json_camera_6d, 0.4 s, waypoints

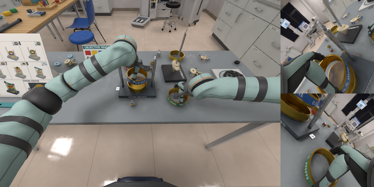R 194 11 555, 0 62 79, 0 -79 62, 81, tips 13 -16 100, 18 94 101, 4 93 104. L -14 -95 532, 0 62 79, -25 76 -60, 81, tips 13 16 100, 18 -94 101, 3 -93 104. Base. Head 0 36. Camera 473, 0 -61 -79
{"right": {"position": [0.194, 0.011, 0.555], "rotation": [-1.000, 0.002, -0.002, -0.003, -0.786, 0.619], "gripper": 0.081, "thumb": [0.013, -0.016, 0.100], "index": [0.018, 0.094, 0.101], "middle": [0.004, 0.093, 0.104]}, "left": {"position": [-0.014, -0.095, 0.532], "rotation": [0.967, 0.202, -0.154, -0.254, 0.762, -0.596], "gripper": 0.081, "thumb": [0.013, 0.016, 0.100], "index": [0.018, -0.094, 0.101], "middle": [0.003, -0.093, 0.104]}, "base": [0.000, 0.000, 0.000], "head": [0.000, 0.628]}

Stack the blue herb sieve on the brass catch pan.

{"right": {"position": [0.195, 0.012, 0.556], "rotation": [-1.000, 0.001, -0.002, -0.002, -0.785, 0.620], "gripper": 0.081, "thumb": [0.011, -0.008, 0.102], "index": [0.017, 0.080, 0.105], "middle": [0.005, 0.082, 0.106]}, "left": {"position": [-0.015, -0.087, 0.543], "rotation": [0.967, 0.201, -0.155, -0.254, 0.763, -0.595], "gripper": 0.081, "thumb": [0.011, 0.006, 0.102], "index": [0.017, -0.083, 0.104], "middle": [0.004, -0.083, 0.106]}, "base": [0.000, 0.000, 0.000], "head": [0.001, 0.628]}
